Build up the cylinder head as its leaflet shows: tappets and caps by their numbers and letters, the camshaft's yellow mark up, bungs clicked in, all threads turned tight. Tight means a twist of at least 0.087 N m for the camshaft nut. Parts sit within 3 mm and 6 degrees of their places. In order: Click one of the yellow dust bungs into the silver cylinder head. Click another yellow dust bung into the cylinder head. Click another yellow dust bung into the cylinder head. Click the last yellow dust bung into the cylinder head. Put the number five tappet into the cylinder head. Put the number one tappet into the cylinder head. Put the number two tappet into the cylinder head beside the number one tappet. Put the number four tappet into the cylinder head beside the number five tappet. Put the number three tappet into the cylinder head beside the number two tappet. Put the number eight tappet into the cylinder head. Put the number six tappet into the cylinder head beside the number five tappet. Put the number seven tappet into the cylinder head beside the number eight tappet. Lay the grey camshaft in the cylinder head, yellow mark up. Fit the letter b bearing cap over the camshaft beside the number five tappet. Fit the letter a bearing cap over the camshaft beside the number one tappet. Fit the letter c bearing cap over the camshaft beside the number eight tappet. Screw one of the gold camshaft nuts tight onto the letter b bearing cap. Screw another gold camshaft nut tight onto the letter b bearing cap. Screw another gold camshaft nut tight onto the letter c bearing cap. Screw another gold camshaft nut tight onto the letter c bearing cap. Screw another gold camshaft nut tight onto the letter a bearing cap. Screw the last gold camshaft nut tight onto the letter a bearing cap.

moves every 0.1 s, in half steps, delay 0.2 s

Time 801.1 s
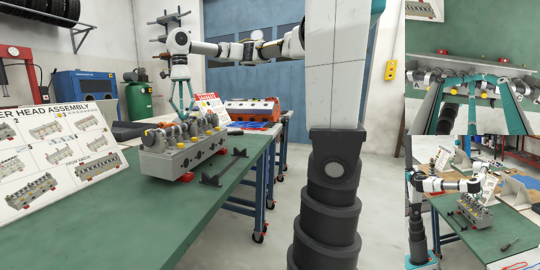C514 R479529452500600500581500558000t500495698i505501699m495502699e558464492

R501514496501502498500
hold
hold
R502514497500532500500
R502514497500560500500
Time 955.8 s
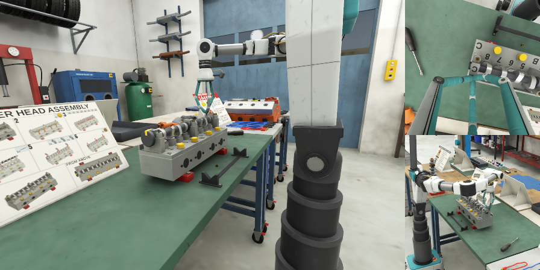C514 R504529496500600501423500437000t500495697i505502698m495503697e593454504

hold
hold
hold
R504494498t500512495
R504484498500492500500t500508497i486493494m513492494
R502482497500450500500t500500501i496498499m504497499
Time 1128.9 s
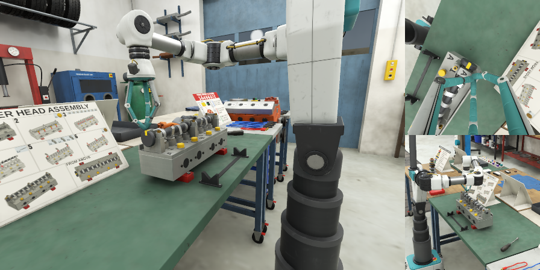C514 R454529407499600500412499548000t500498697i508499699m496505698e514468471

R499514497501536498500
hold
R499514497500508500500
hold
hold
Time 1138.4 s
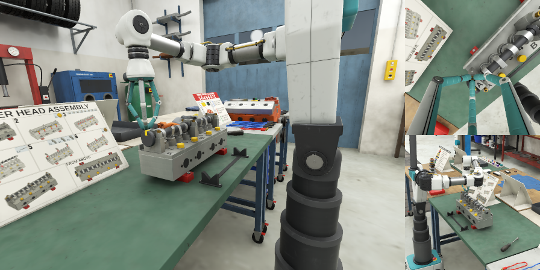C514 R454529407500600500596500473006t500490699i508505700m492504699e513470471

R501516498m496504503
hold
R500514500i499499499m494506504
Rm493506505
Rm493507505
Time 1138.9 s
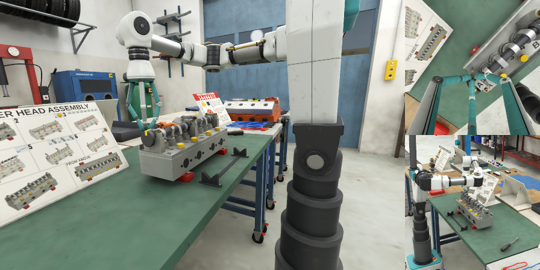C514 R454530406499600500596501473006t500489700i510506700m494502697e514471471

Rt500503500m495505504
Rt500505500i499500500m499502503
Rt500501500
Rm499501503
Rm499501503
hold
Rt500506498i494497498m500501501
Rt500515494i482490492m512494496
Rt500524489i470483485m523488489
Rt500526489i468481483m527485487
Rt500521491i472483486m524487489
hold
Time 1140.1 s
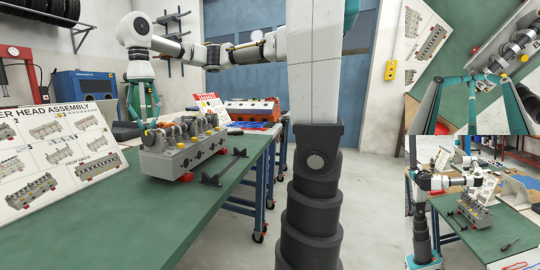C514 R453530406499600500596501473001t500494698i508505698m495502696e514471471

Rt500519492i473484486m526486487
Rt500520491i472483485
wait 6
R500514500501526498500
R500514500500554500500
R501514498500576500500
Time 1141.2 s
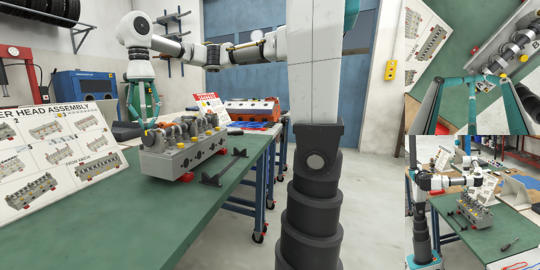C514 R454530407499600500596501473000t500497697i506504697m495502696e513470471

R501514498500578500500
R501514498501556498500
R501516498501530498500
Rm526484486
hold
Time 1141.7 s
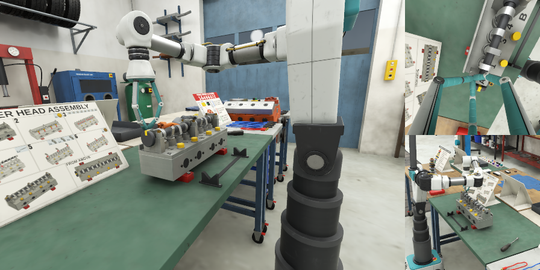C514 R453530407500600500575500433000t500496697i507503697m495503697e513471471

hold
R501510498t500518492i474486487m523486488
R501504498500500500500t500506497i486493494m511493495
R501494498t500493501i501502500m496502501
R503482499500500500500t500488503i507505502m490505503
R501474498t500487503i509507502m489506503
R501472498t500493502i507505502m493504502
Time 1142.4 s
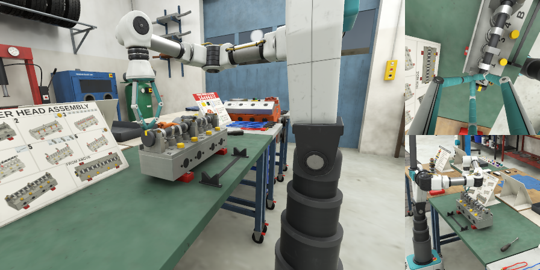C514 R454530407500600500573500432000t500495696i507502697m495503697e513471471

R501482496t500499500i502501500
hold
R502496497t500501500
hold
hold
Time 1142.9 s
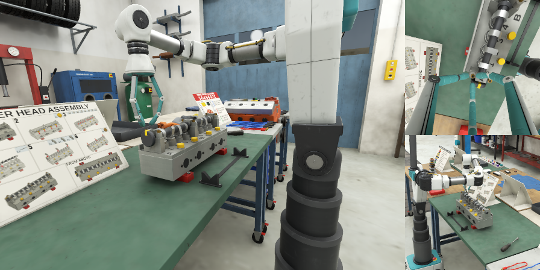C514 R453526407500600500573500432021t500483699i514508699m485509700e513469471

R501474498t500497500i503502501m498501500e502476501
R503450502t500491500i507505501m493504500e504450505
R523416520t500486500i512507500m488507500e520426520
R548400541t500484500i514508500m485508500e545412541
R567392558t500484500i515508500m485508500
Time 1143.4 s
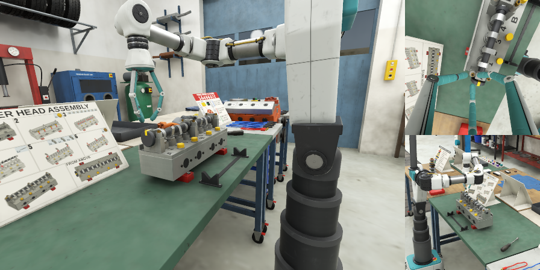C514 R454521407500600500573500432032t500477700i519511700m481511700e513465471

R576400566
R567422555m495503500
R549444542
R527468520
Re522462507
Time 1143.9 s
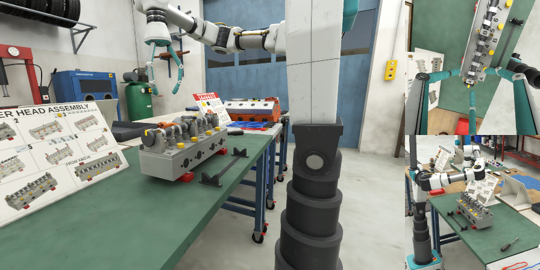C514 R467501420499600500573501432069t500459700i536520700m464520700e526451481

hold
hold
R502500497501500498500
hold
hold
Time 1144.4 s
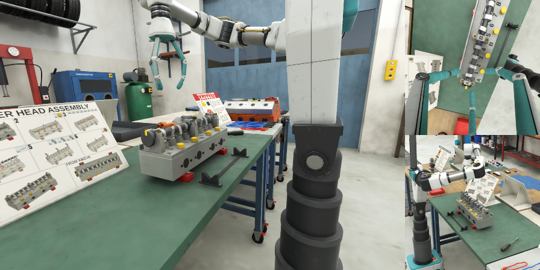C514 R470498421500600500573500432070t500459700i536520700m464520700e530445483

hold
hold
R499498497
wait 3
R502476497t500506500i495497500m505497500e509480501
R497462493500498500500t500511500i490495500m510495500e509460494
R481490478500490500500t500512500i489494500m511494500e491474485
R461544458500480500500t500512500i489494500m511494500
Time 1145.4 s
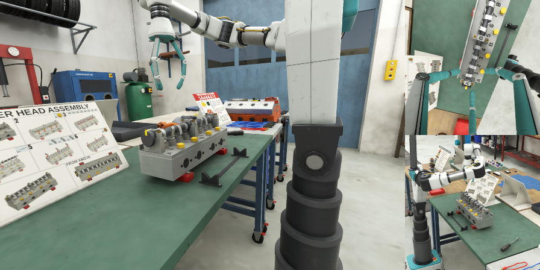C514 R470498422500600500573500432068t500460700i535520700m465520700e530444483

R447592449500470500500t500512500i489494500m511494500
R444612447499462502500t500512500i489494500m511494500
R450616448499458502500t500512500i489493500m511494500
R454612450499460502500t500504499i495497498m505497498
R462592459501468503500t500512496i485491494m515491494
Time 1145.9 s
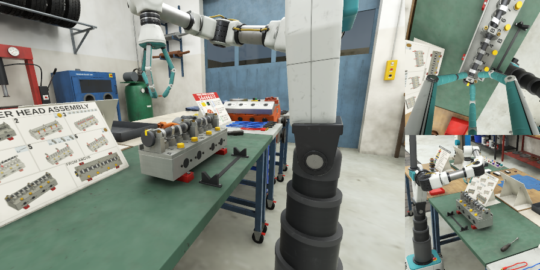C514 R462507415501600500583499444027t500481700i517510700m483510700e523445477

R470568469501480503500t500501500i499499500m501499500
R485536483501490503500t500509498i490494497m510494497
R494516491t500497502i504503503m496503503
Rt500503499i495498499m504498499
Rt500497502i504503502m496502502
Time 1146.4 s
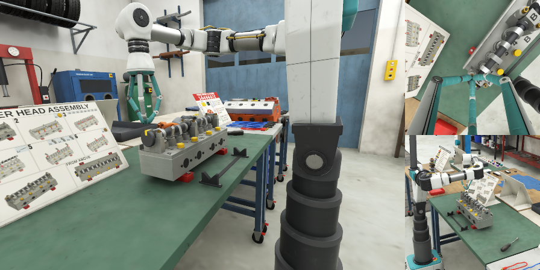C514 R454525407500600500593500463002t500491698i506503698m494503698e515455471

Rt500498501
hold
R501500498
R501504498
R499508497
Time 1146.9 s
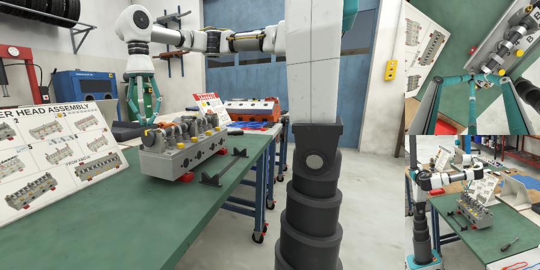C514 R454526407500600500593500463008t500490699i509505699m491505699e515456472

R501510496
R501512496
R502512497
R501514498
R501514498
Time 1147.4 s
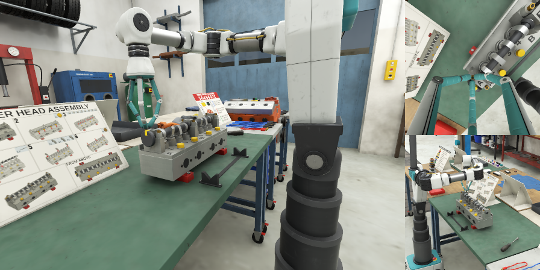C514 R454528407500600500593500463008t500489699i509505699m491505699e515457472

R499514497m500502501
R501514498
Rm500504501
Ri499500500
Rm500505502
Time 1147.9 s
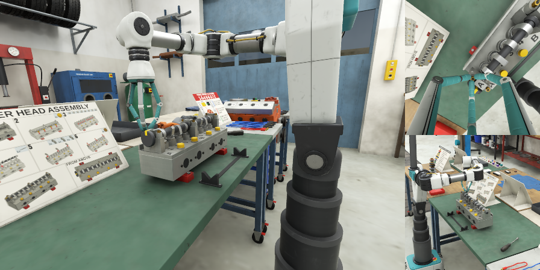C514 R453531407499600500593501463009t500489699i510506700m490502699e515458472

R501506498i498499500m500506502
hold
Rt500503500i499500500m500505501
Rt500505500m500504501
Rt500505500m500503501
Rt500504498i493495497m507499498
Rt500513493i480488491m519491492
Rt500522489i469482484m530485485
Rt500525488i467481482m532485484
Rt500525489i467481483
Rm531485485
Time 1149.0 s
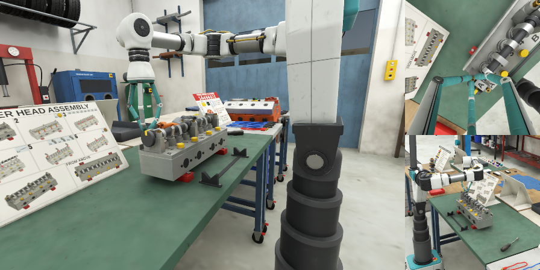C514 R453531407499600500593500463006t500492699i510506699m491502698e515459472

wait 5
R502504497500504500500
R502504497500522500500
R502504497500542500500
R503504499500558500500
R503504492497562501500m526494488
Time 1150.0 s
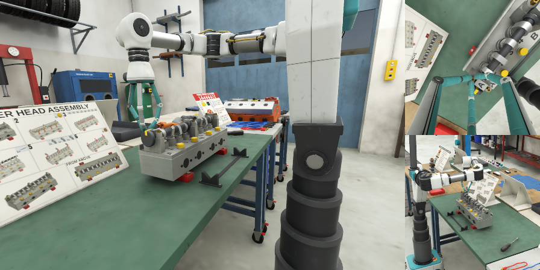C514 R453531407500600501591501458004t500493698i510506699m495495696e514458471

R502504487497560501500i472481484
R499502487499554502500
R497502486500538500500
hold
hold
